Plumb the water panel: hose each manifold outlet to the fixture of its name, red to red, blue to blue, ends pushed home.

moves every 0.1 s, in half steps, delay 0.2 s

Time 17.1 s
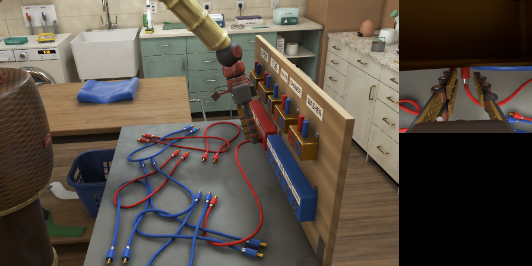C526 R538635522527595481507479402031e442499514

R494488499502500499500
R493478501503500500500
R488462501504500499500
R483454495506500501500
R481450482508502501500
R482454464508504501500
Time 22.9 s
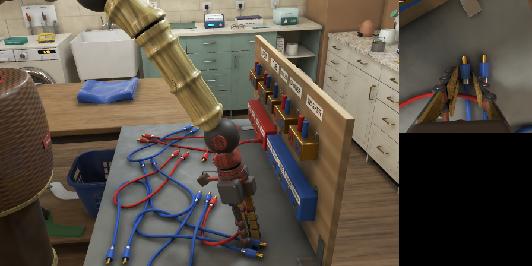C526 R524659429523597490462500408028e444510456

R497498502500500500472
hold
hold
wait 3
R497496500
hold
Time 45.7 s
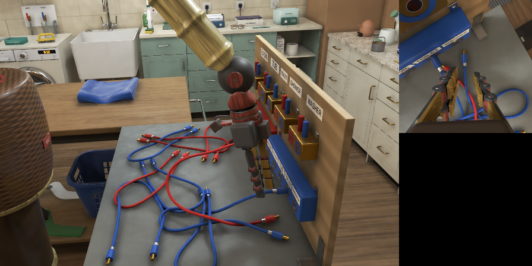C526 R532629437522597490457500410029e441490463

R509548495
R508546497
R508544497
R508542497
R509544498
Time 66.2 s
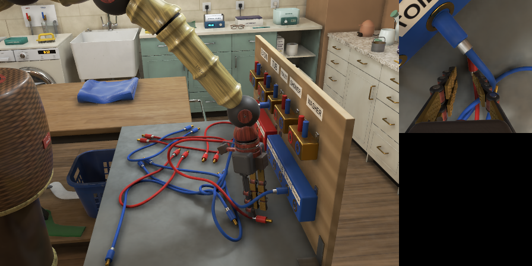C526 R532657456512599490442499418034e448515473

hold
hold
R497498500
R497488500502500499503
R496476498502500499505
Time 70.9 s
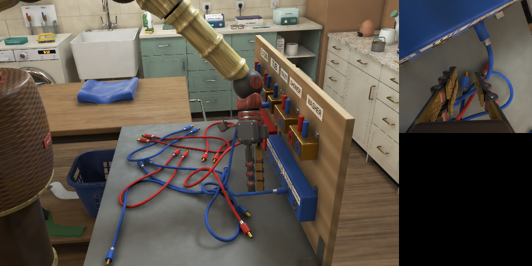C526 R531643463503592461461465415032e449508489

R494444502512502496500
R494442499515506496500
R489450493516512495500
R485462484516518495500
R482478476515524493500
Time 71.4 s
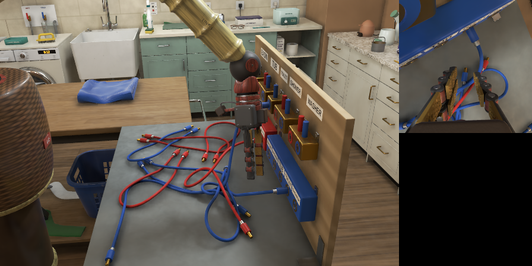C526 R530630463506596471457476413032e446493485

R479490470515528493500
R478496469515530493500
R477496467515532493500
R477496467514532492500
R477496467511532491500
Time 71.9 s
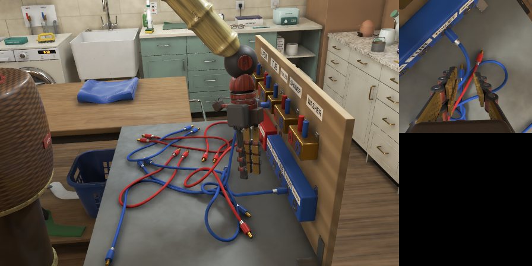C526 R526627456507598483436491424032e443487476

R478496469510532490500
R478498469511532489500
R478496469511530489500
R477496470510530490500
R483496475507526489500
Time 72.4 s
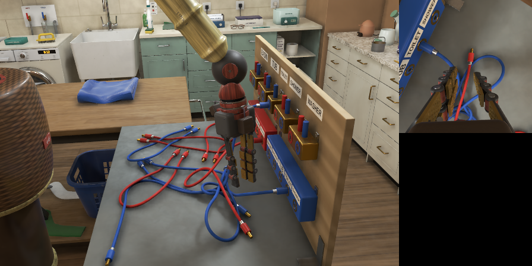C526 R520627447512599491416505446032e440483468

R485498481505520491500
R490496487502514493500
R491496492502510496500
R493496498
hold
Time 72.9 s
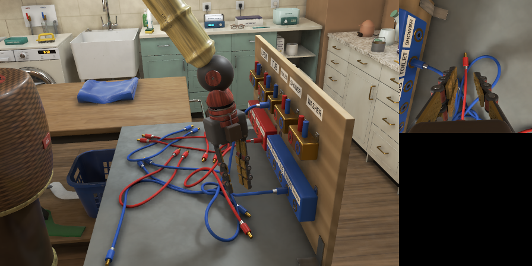C526 R517627442518598493409513461032e437480464

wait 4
R498496504
R499496506
hold
hold
hold
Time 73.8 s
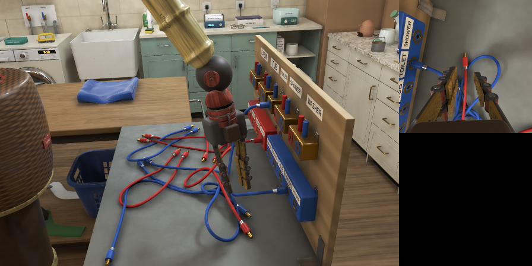C526 R518627443518598493409514462032e437480464

R501514494
R509538488500500500497
R515566480501500502500
R520582477503498500500
R518588481
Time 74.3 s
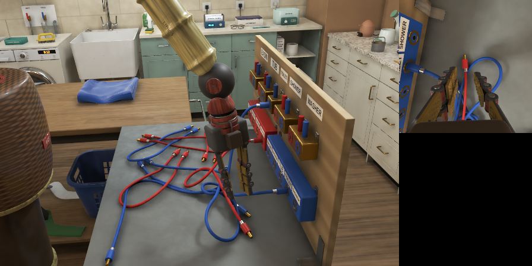C526 R520635440517598493409513462032e440488462

R515580486
R509560493
R506544498
R503526500
R498516504499500498503
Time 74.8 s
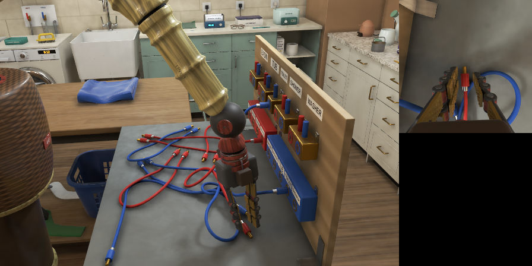C526 R524655436517598494409513461029e444507459

R494504512
R490500523500500500500
R487496528
R487496528
R488498524
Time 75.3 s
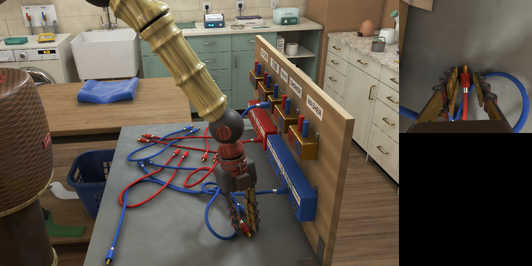C526 R523657440517598494409513461032e445508461

R492500516
hold
hold
hold
R497498502500508503500
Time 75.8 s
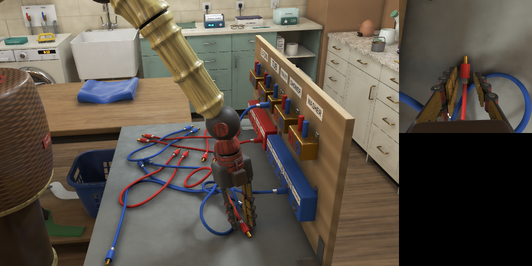C526 R522658443517598494409513461032e445507463

R500498503501516504468
hold
hold
hold
hold
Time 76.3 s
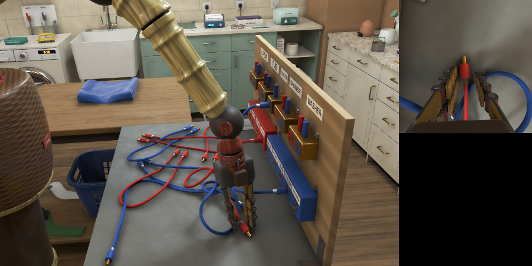C526 R522658443514599493406511467029e445508463

hold
hold
hold
hold
hold
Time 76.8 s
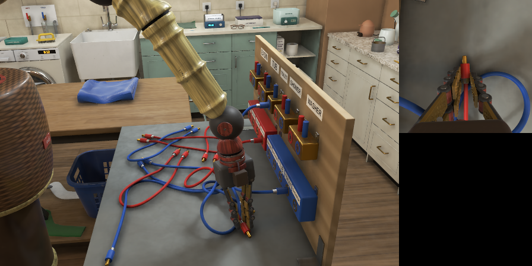C526 R522658443514599493406511467017e445508463

hold
hold
hold
R497488502
R497478502
R497466502
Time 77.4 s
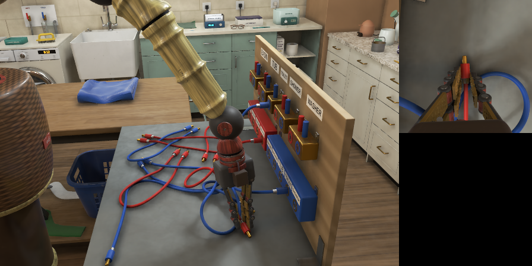C526 R522657443514599493406511467016e445507463

R494456502
R494442502
R494430502
R495420504
R495414504
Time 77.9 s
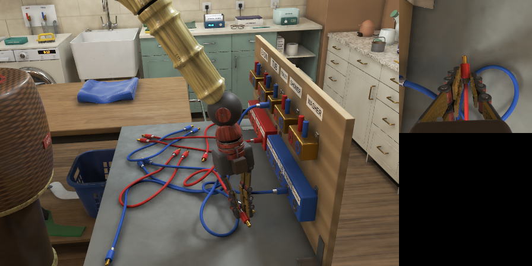C526 R521645444515599493406512467016e443497464

R495412504
R492412503
R494412505
R495412504498496501500
R495420504497488502500
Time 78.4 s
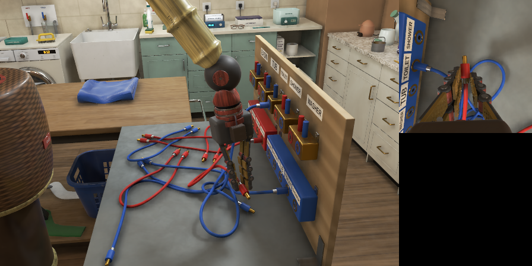C526 R520623444515599493406512467016e437479465

R498428504496478501500
R499440506493464501500
R502446509492452499500
R503458510489440499500
R503466510488430497500
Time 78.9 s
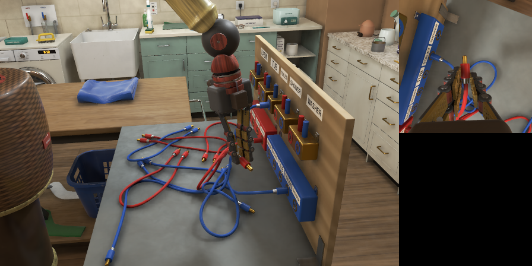C526 R520606445517598492418510444016e431467467

R506472511487424493500
R506476511487422490500
R509478511489426489500
R513478510490434490500
R519480508493444491500
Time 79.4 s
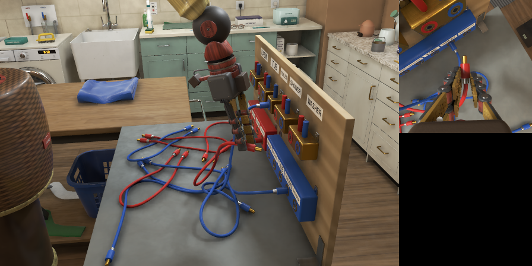C526 R522600448528596495470504405016e427461468

R522484508495456491500
R519488508497470492500
R515490506498480494500
R512492506
R510494503500496497500
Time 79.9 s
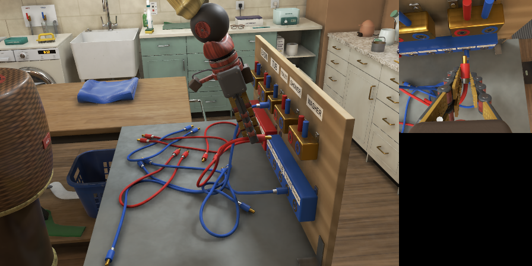C526 R528597449535594502505500400016e426461467

R504496502
hold
hold
hold
R510494503500500503500
R524492502499500506500
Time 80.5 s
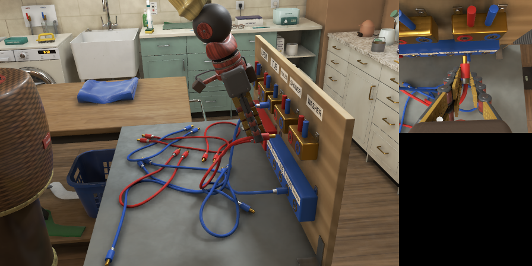C526 R530597449536593503507500400016e427462466

R532490503499502506500
R530492502498502504500
R520496502
R511498501
R507500502
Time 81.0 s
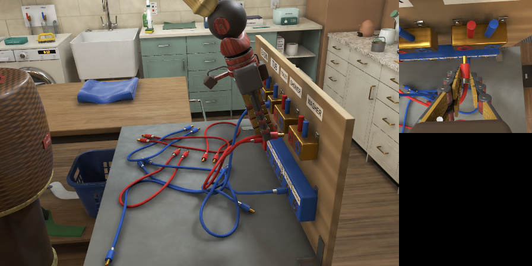C526 R537596450532595502506500400016e431467467

R507502502
R507500502
R507498502
R505494503
R502494503
